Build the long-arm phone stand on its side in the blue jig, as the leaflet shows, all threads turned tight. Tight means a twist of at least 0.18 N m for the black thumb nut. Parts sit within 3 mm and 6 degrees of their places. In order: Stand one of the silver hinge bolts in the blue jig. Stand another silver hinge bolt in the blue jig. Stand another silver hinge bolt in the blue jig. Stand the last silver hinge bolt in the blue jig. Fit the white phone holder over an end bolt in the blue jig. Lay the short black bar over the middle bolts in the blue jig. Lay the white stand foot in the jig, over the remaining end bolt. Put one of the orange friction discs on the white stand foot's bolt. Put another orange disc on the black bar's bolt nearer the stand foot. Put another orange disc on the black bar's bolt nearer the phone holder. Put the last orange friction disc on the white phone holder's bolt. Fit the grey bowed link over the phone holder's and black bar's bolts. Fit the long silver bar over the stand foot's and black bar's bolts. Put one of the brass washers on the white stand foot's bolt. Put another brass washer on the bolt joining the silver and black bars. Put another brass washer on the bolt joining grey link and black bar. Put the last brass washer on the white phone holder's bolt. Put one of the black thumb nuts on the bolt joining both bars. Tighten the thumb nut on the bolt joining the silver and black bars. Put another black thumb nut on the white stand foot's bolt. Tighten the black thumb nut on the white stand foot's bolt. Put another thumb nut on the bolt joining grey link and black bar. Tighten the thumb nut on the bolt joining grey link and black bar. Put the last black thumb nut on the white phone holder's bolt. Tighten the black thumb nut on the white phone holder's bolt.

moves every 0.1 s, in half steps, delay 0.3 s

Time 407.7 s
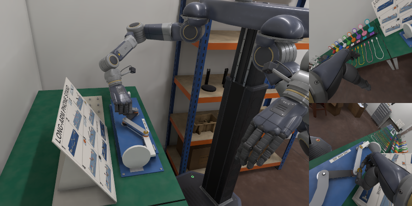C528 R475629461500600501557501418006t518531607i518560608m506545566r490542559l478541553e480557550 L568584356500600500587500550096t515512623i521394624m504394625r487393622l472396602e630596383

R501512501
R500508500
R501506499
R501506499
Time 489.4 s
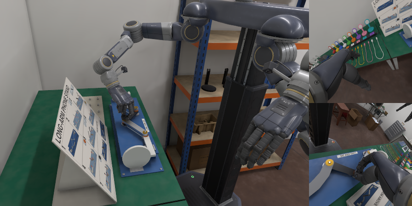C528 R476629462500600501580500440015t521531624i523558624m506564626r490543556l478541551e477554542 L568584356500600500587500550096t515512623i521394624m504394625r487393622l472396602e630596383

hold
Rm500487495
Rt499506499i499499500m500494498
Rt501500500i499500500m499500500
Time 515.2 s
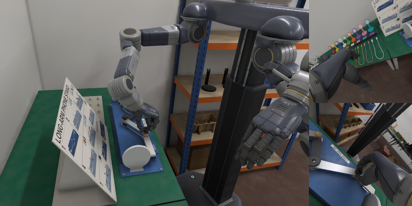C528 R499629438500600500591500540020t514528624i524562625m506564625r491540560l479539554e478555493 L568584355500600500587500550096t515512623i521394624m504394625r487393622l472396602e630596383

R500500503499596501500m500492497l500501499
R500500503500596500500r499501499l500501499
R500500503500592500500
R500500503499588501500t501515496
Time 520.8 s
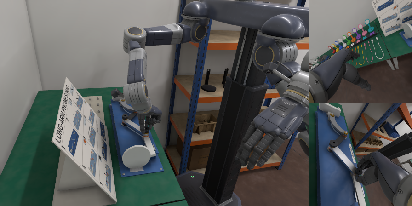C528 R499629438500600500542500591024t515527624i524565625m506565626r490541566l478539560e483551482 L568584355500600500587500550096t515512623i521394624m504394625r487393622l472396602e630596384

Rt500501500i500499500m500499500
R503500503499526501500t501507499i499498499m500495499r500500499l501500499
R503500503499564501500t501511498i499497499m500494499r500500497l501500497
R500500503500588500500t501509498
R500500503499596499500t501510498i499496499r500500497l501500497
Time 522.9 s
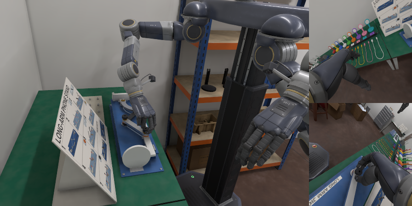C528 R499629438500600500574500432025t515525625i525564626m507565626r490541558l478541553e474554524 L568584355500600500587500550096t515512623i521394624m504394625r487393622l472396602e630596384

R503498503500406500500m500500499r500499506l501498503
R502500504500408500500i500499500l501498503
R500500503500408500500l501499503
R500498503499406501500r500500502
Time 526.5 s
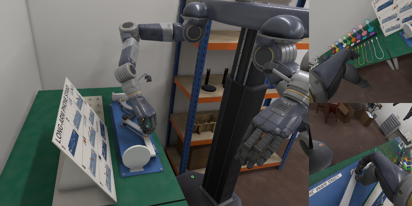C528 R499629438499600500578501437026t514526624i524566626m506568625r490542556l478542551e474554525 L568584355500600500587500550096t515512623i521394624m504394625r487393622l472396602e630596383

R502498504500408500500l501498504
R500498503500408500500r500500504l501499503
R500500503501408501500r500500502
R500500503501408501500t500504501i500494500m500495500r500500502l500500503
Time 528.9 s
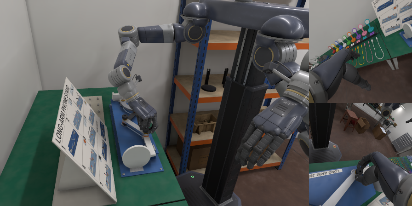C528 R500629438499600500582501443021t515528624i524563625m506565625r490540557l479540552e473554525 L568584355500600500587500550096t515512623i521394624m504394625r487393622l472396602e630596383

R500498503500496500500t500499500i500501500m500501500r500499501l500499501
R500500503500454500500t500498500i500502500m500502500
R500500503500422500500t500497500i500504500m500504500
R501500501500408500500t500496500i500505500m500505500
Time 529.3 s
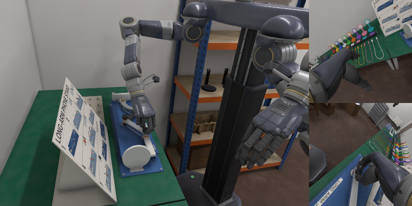C528 R500629438500600501551501414021t515528624i524563625m506565625r490541557l479541551e473548529 L568584355500600500587500550096t515512623i521394624m504394625r487393622l472396602e630596383

R501500501499406499500i500506500r500500503l501499502
R501498501500408500500r500499504l501499505
R501498501500408500500
R503498503500408500500r500501504
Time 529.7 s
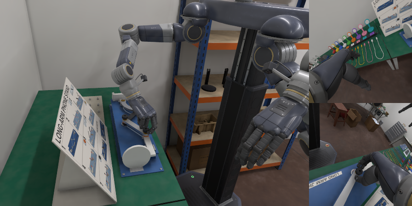C528 R499629438500600500590500457030t515524624i524568626m506570625r490540558l478540552e474557517 L567584355500600500587500550096t515512623i521394624m504394625r487393622l472396602e630596383

R502500504500408500500r500501504l500500502
R499500504499408501500l500500502
R500498503499408501500t500505500i500495500m500495500r500500502l500500502
R500498503500408500500
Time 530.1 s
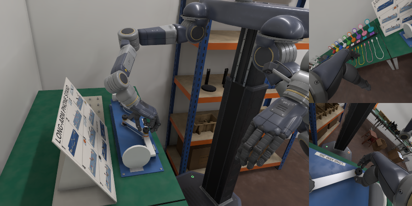C528 R500629438500600500598500518034t515523624i524571625m506571625r490539562l479539557e476556502 L568584355500600500587500550096t515512623i521394624m504394625r487393622l472396602e630596383

R500500503500418500500t500505500i500494500m500495500
R500500503501452501500t500504500i500494500m500495500
Rt500499500i500494500m500495500
R500500503500498500500i500494500m501500500
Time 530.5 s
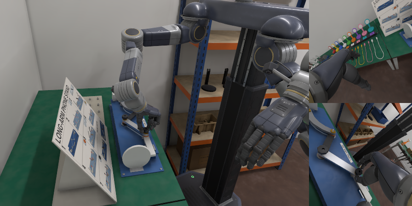C528 R499629438500600499563500578027t515526624i524568626m506567625r490540565l479539559e481553486 L568584355500600500587500550096t515512623i521394624m504394625r487393622l472396602e630596383

Rt500506499i499498499m500498499
Rt500514497i499498499m500496498r500501498l500501498
Rt501518495i499496498m500493497r500500497l501500497
Rt501513497m500494498l501501497
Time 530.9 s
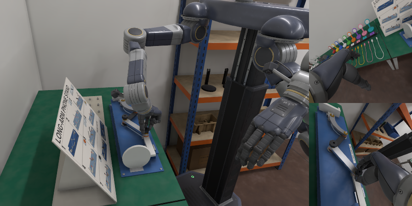C528 R499629438500600500544500590023t516525625i524562626m506564626r490540566l479539559e483552482 L568584355500600500587500550096t515512623i521394624m504394625r487393622l472396602e630596383

Ri499494498m500493497r500500497l501501497
R502498504500502500500t500511497r500500497
R502498504499530501500t500512497l500500498
R503500503499568501500r500500497l500500498
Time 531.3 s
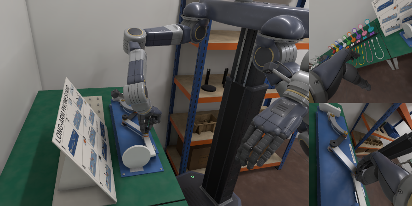C528 R499629438500600500545500590020t516529624i524563625m506565626r490540563l479539556e483552482 L568584355500600500587500550096t515512623i521394624m504394625r487393622l472396602e630596383

R500500503499588499500
R500498503499594499500r500501497l500501498
R501498501500594500500
R501500501500594500500l500501498
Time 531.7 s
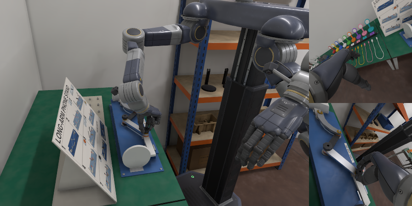C528 R499629438499600500566500575020t515528624i524562625m507565625r491540560l479540554e481553486 L568584355500600500587500550096t515512623i521394624m504394625r487393622l472396602e630596383

R501500501500594500500t502513496m499492497r499501499
R501498501500594500500t502515496i499494498m499491497l500501499
R500500503500594500500r499501499
R499500501499594501500r500501499
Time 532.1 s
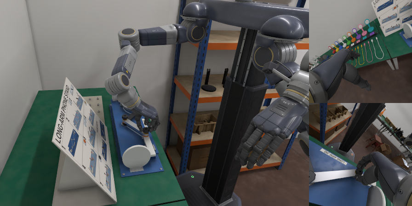C528 R499629438500600500599500513020t515528624i524562625m507565625r491541557l479541552e475556503 L568584355500600500587500550096t515512623i521394624m504394625r487393622l472396602e630596383

R499498501499592501500t502516495i499493498
R499500501499590501500e500458554
R501500501499562499500t501508498i499497499m500495498
R501498501499520499500t500499500i499500500m500499500
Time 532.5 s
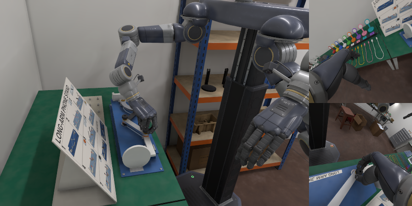C528 R499629438499600501578501437020t515529624i524562625m506565625r490542556l478542551e473553526 L568584355500600500587500550096t515512623i521394624m504394625r487393622l472396602e630596383

R499500501500474500500t500498500i500502500m500502500
R499500501501434501500t500497500i500503500m500503500
R501500501500412500500t499497500i500504500m500504500
R501498501499408499500t499495500i500506500m500505500r500498502l500499502
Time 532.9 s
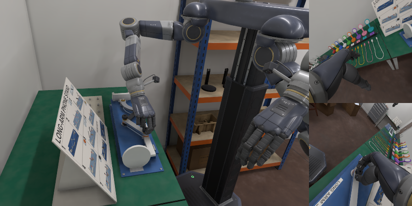C528 R500629438500600500554500416022t516527624i524563625m506565626r490542556l478542551e474551529 L568584355500600500587500550096t515512623i521394624m504394625r487393622l472396602e630596383

R501498501500408500500t499497500r500499504l500499503
R503498503500408500500l501498506
R503500503500408500500r500499507l500499504
R500500503500408500500r500499505l500500503
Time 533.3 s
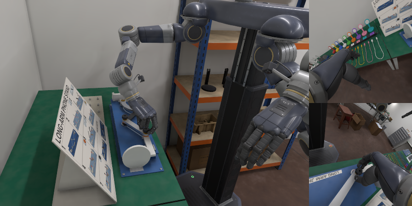C528 R499629438500600500590500457030t515524624i524568625m506569626r490542556l478542551e474557520 L567584355500600500587500550096t515512623i521394624m504394625r487393622l472396602e630596383

R500500503499408501500r500499505l500500502
R500498503499408501500t500501500i500499500m500499500l501499503
R500498503501408501500t500505500i500495500m500494500
R500500503501410501500
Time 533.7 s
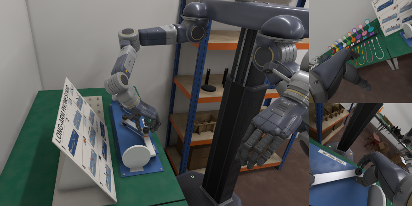C528 R499629438500600500594500535034t515522624i524571625m506572626r490540564l478540557e477555495 L568584355500600500587500550096t515512623i521394624m504394625r487393622l472396602e630596383

R500500503500434500500t500505500i500495500m500494500
R500498503500470500500t500504500i500495500m500494500
Rt500499500i500495500m501497500
Rt500499500i500495500m501500499
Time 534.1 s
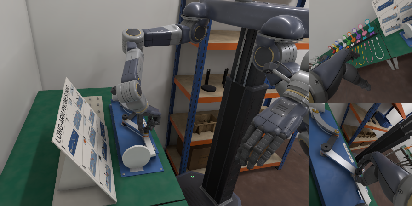C528 R499629438500600500556500583026t515526624i524567625m506567626r490540566l479539559e482553484 L568584355500600500587500550096t515512623i521394624m504394625r487393622l472396602e630596383

Rt500506498i499499499m500497498
Rt501514497i499497499m500494498r500501498l500500498
R500500503500526500500t501512498i499498499r500500497
R502500504500564500500t501512497i499496499l501500497
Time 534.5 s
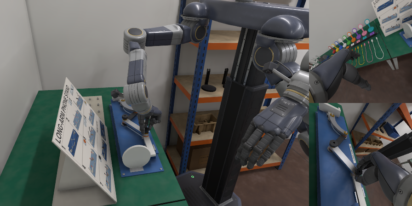C528 R499629438500600500545500589023t515525625i524563626m507564626r490540566l479539559e483552482 L568584355500600500587500550096t515512623i521394624m504394625r487393622l472396602e630596383

R502500504497588500500i499495498m499493497r500500497
R500500503497594500500t501512497i499494498m499492497r500500497l501501498
R500500503500594500500t502513497r500500497l500500498
R501498501500594500500t502515496i499494498m500491497r500500497l500500498
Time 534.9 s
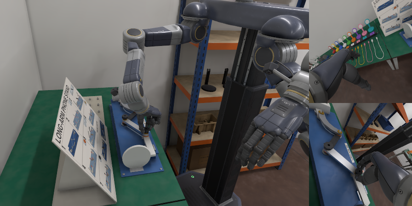C528 R499629438500600500564500577021t515528624i524563625m507565626r490540563l479539557e481553486 L568584355500600500587500550096t515512623i521394624m504394625r487393622l472396602e630596383

R501498501500594500500t503516495i499493498l500500498
R501500501500594500500r500501497l500501498
R500500503499594501500l500501498
R500500503499594501500m499490496l500501498
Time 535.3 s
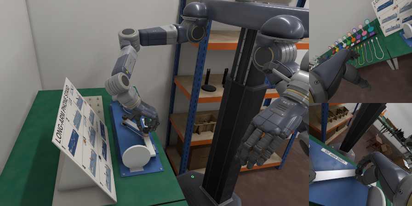C528 R499629438499600500600501506020t515528624i524563625m506564626r490540560l479539554e475557508 L568584355500600500587500550096t515512623i521394624m504394625r487393622l472396602e630596383

R500500503499592499500r499501499
R500498503500588500500e500464557
R501498501500566500500t501509498i499496499m500495498r500501500
R501498501497526500500t500501500i500499500m501500500r501499500
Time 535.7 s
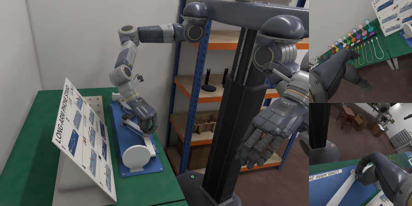C528 R499629438499600501584501445020t515529624i524563625m506564626r490541557l479541552e474556522 L568584355500600500587500550096t515512623i521394624m504394625r487393622l472396602e630596383

R500498503499482501500t500499500i500501500m500502500
R500500503501442501500t500498500i500503500m500503500l500500501
R501500501501416501500t500497500i500504500m500503500
R501500501500408500500t500495500i500506500m500506500r500500502
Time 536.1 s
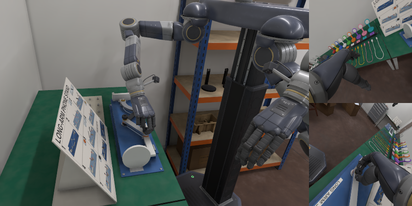C528 R499629438500600500553500415022t515527624i524564625m506565626r491541557l478541551e474551530 L568584355500600500587500550096t515512623i521394624m504394625r487393622l472396602e630596383

R501500501499408499500m500504500l500500502
R503498503500408500500t500498500r499501505l501498506
R502498504500408500500r499500504
R500498503500410500500l500500503
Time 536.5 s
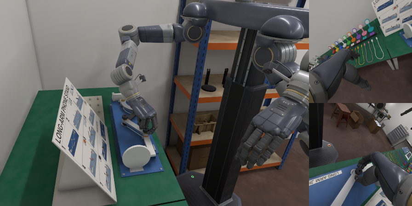C528 R499629438500600500592500462031t515524624i524569625m506570626r491540558l478541552e474557516 L567584355500600500587500550096t515512623i521394624m504394625r487393622l472396602e630596383

R500500503500410500500r500500502l500500502
R500500503501408501500r500500502l500500502
R500498503501408501500t500505500i500495500m500494499r500500503
R502498504500410500500
